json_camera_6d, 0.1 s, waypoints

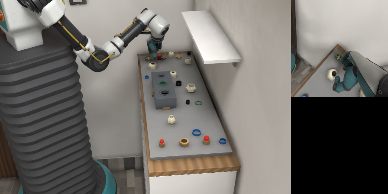R 32 -196 1648, 3 84 54, -20 -52 83, 30, tips 16 16 107, 16 78 108, 6 44 74, -10 40 66, -22 39 59. Base. Camera 796, -3 -84 -54
{"arm": {"position": [0.032, -0.196, 1.648], "rotation": [-0.979, 0.135, -0.151, -0.200, -0.523, 0.829], "gripper": 0.030, "thumb": [0.016, 0.016, 0.107], "index": [0.016, 0.078, 0.108], "middle": [0.006, 0.044, 0.074], "ring": [-0.010, 0.040, 0.066], "little": [-0.022, 0.039, 0.059]}, "base": [0.000, 0.000, 0.000]}

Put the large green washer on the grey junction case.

{"arm": {"position": [0.022, -0.214, 1.695], "rotation": [-0.869, 0.289, -0.402, -0.494, -0.455, 0.741], "gripper": 0.030, "thumb": [0.016, 0.016, 0.107], "index": [0.015, 0.078, 0.107], "middle": [0.006, 0.044, 0.075], "ring": [-0.010, 0.040, 0.065], "little": [-0.021, 0.039, 0.058]}, "base": [0.000, 0.001, 0.001]}
